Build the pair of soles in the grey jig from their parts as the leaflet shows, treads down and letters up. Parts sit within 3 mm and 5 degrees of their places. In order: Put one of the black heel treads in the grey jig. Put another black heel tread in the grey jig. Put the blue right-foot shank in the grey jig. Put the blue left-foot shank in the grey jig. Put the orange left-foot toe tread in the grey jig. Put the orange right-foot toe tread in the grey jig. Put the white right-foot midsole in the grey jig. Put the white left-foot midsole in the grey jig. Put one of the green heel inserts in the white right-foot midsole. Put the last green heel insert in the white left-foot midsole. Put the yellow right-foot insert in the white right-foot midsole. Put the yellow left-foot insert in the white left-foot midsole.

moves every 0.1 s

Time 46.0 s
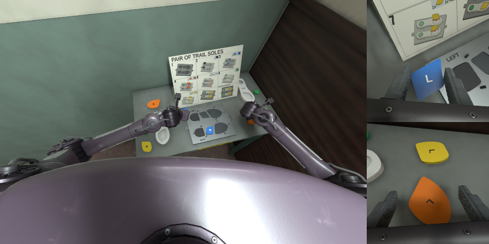C563 R608654342561573531546500411088e611594245 L500647347526573563592500462047e405601272

L524500500500526500500
L524499499500526500500
L524499499500526499500
L524500499500526499500
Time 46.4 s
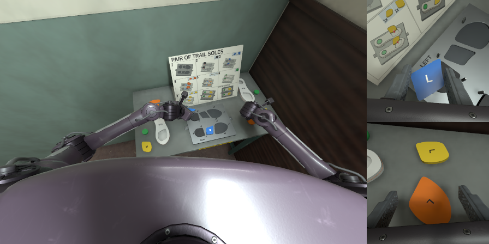C563 R608654342561573531546500411088e611594245 L511647347548573548570500429047e408600276

L524499499500526500500
L523499499500526500500
L523499499500525500500e520494523
L523499499500525500500e525492525
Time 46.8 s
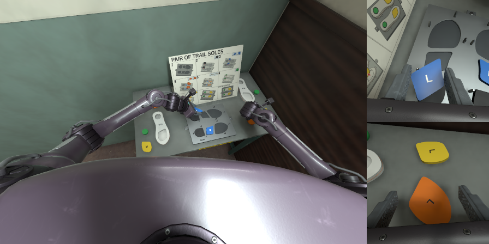C563 R608653342561573531546500411088e611594245 L522647347563573526538500407047e414597285

L524499499500526500500e528488528
L523500499500526500500e532485529
L521503499500525500500
L516508499500519500500
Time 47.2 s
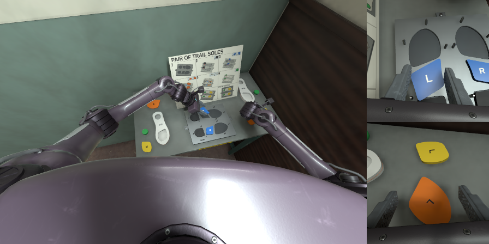C563 R608654342561573531546500411088e611594244 L532648347568573501500500400047e427592296

L510513498500513500500
L504513498
L500509499500502500500
hold
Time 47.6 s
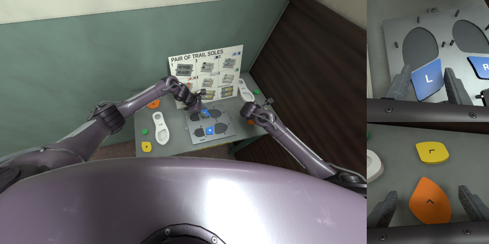C563 R607654342561573531546500411088e611594244 L534654347568573494491500400047e434590300

L499500499
hold
hold
R500507499 L499504499500499500500
R500515500 L500510499
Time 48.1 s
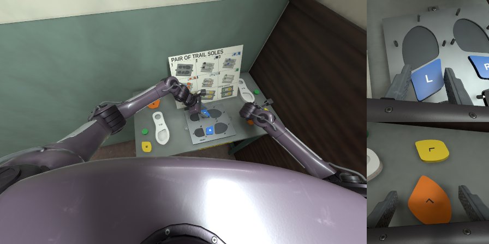C563 R608656342561573531546500411088e611594245 L534655347568573495492500400047e434590300

R500515500 L500511499
R499512499 L499508499
R499508499 L499505499
R499505499 L499503499
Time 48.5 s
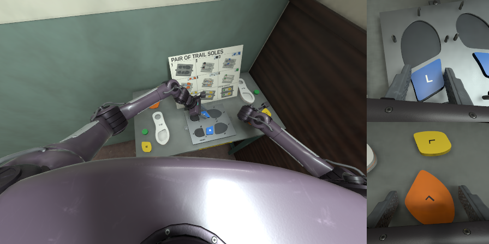C563 R608661342561573531546500411088e611593247 L535659347568573495492500400047e436591299

hold
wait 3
R499499499500500500477 L499499499500500500507
L499499498
hold
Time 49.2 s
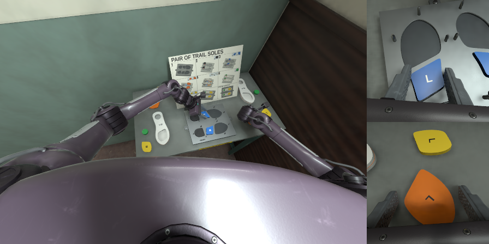C563 R608662342561573531546500411088e611593247 L535659347568573495492500400046e436591299

hold
hold
hold
hold
hold
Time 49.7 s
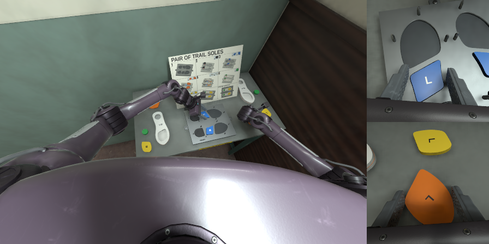C563 R608662342561573531546500411067e611593247 L535659347568573495492500400053e436591299

R499493499 L499495499500500500536
R499486499 L499490499
R499479499 L498484499
R498475499500499500500 L496480498500499500500
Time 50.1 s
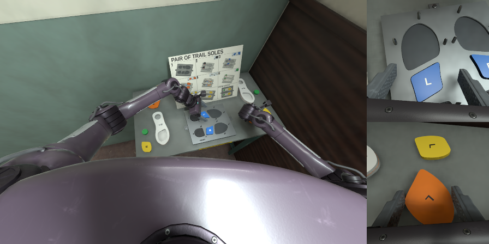C563 R608657342560573531546500411067e611594245 L535655347568573495492500400089e434590299

R492473500500492500500 L488479496500495500500
R484475501500485500500 L479481494500490499500
R478483503500479500500 L470488492500485499500
R474492504500475500500e514483495 L464494491500482499500e460513471
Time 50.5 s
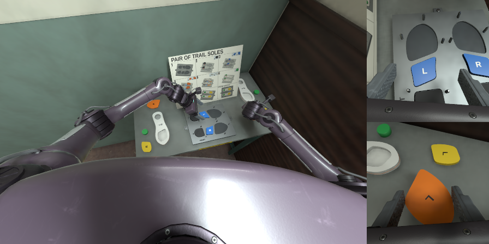C563 R602647344552573543563500423067e613592241 L526648345568573505507500400089e421592294

R472498504500473499500e517478498 L461497493500481500500e462511469
R472499503500473500500e517477500 L460499496500481500500
R473499503500473500500e514478501 L460500500500482499500
R473500503500473500500 L460500503501482499500
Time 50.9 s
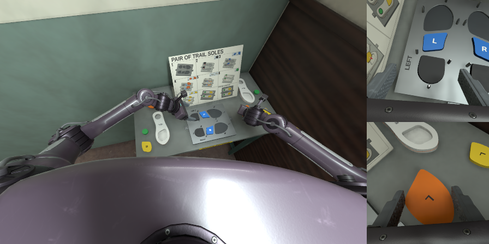C563 R590647346531573560589499455067e621581241 L509647344564573524535500406089e405595280

R472499504500473500500 L460500505501482500500
R472499503500473500500 L459500507500482500500
R472499503500473501500 L459500510500482500500
R472499503500473501500 L460500512500482500500
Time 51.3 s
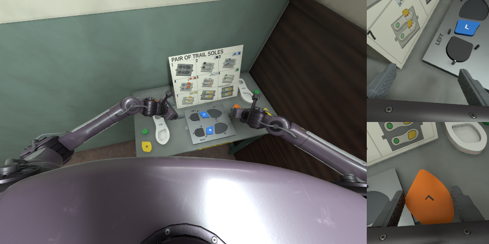C563 R578647348504573568600500495067e624575241 L491647347555573541560500420089e394592270

R472499503500473500500 L461499514501483499500
R473499502500473500500 L461500515501484500500
R472499502500473500500 L461500516500484500500
R472499502500473500500 L462499518500484500500
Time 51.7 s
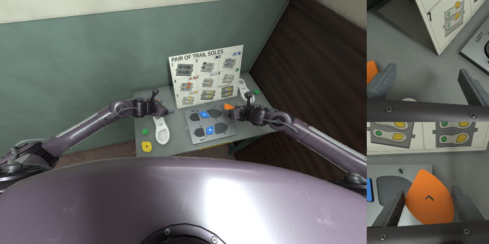C563 R566647349476574564594499535067e624575244 L474647354543572554578500437089e388588265

R472499502500473501500 L463500520500485500500
R473499502500473501500 L465501521501486500500
R473500501500473500500 L465503521501486500500
R474503501500475500500 L466505520500487500500
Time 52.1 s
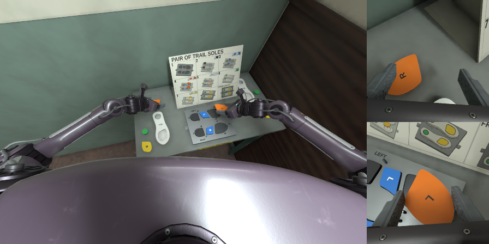C563 R554647350452573548571500570067e621579251 L459648363530572563590500456089e386587263

R479509501500480500500 L474508515500490500500
R486514500500486500500 L484510509500493500500
R493513499500493500500 L493510503
R499509498 L498507500
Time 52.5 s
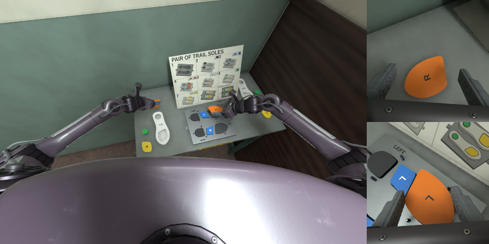C563 R547652351443573536554500584067e617583258 L451652368524572565594500466089e387588263

hold
R501501499 L501500498
R500499500
hold
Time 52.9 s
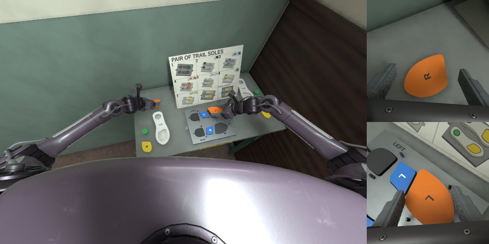C563 R547654351443573536554500584067e616583259 L451653368524572565594500466089e387588263

hold
hold
R501499499
hold
R501500499 L501499499
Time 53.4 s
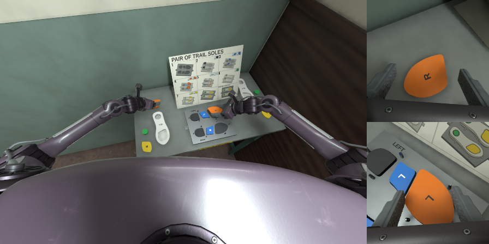C563 R547653351443573537554500584067e616583258 L451653368524572565594500466089e387588263

hold
L500499499
hold
R500502498 L499503499501501500500
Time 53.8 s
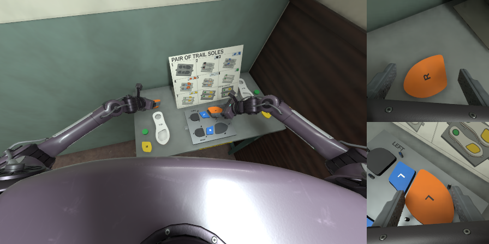C563 R548654351443573537554500584067e616583258 L451653368524572565594500466089e387588263

R499507498 L499512499501502500500
R499510498 L499517499500502500500
R500509499 L500515500
R500507499 L500510500
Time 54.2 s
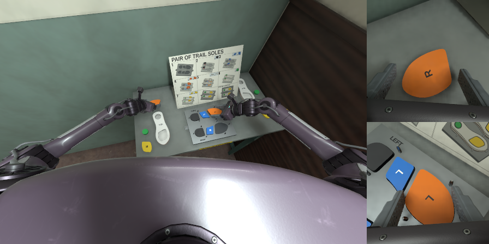C563 R548658350443573537554500584067e616585258 L451660369525572565593500464089e389590263

R500504499 L500507499
R499502499 L500504498
hold
R500499499
hold
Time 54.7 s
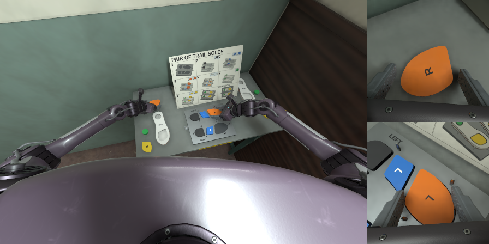C563 R547659350443573537554500584067e615585259 L451662368525572565593500464089e389590263

hold
R500499499501500500509 L500499500500500500478
hold
R500499499500500500500
hold
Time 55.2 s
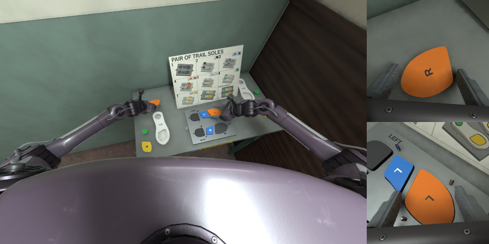C563 R548659351443573537554499584076e615585259 L451662369525572565593500464076e389591263

hold
hold
hold
hold
R500494498 L499493499500500500497
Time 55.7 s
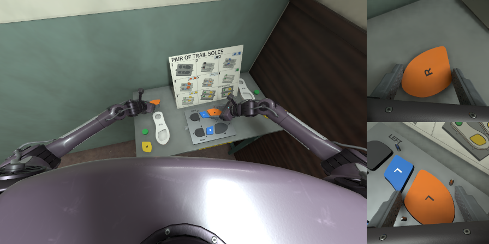C563 R547659351443573537554500584076e615585259 L451662369525572565593500464070e389591263

R500488498 L501487497500501500500
R500482499 L508481489501505500500e495495496
R501477499 L516480479500511500500
R505470499500501500500 L525485468500517500500
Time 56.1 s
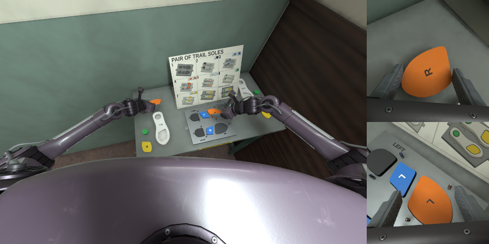C563 R548652350443573537554500584076e617582258 L454655364530572563590500456070e386588261

R510466499500503501500 L532493459500522500500
R518464499500505501500 L535499454500524500500
R525463499500507500500 L535499455500524500500
R529464499500508500500 L535499455500525500500
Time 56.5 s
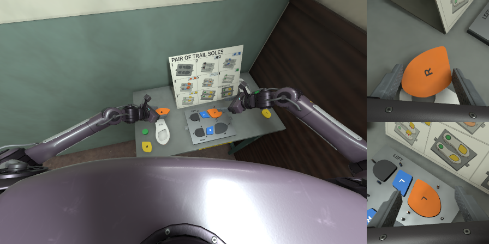C563 R555636351446573541560500580076e623574254 L469654346550572548570500428070e383584259

R530466499500508501500 L535499456500525500500
R530466500501508501500 L534500455500524500500
R530465500501509500500 L534500455500524500500
R530465499500509500500 L534503455500524499500
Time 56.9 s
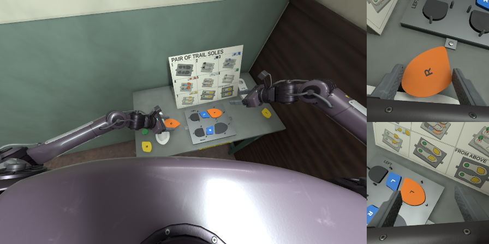C563 R569621351451572549570500571076e628561247 L484654326564572527538501408070e383584261

R529466499500508501500 L531507459500522500500
R526470499500507501500 L520513472500515500500
R521475499501506500500 L509517486500507500500
R515481499501504500500 L502515495
